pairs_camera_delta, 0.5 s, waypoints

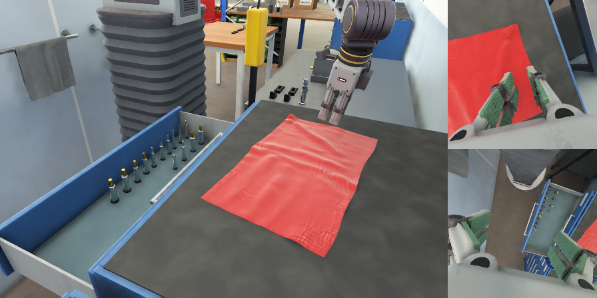R -387 -531 736, -1 85 53, 91 23 -35, 112. L 270 -94 745, -2 66 75, 55 -62 56, 28. Camera 565, 1 -85 -52

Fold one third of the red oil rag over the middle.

R: position x=+0 y=+0 z=+0 | L: position x=+83 y=+39 z=-2 rotation rx=-12.2 ry=-5.5 rz=+4.3
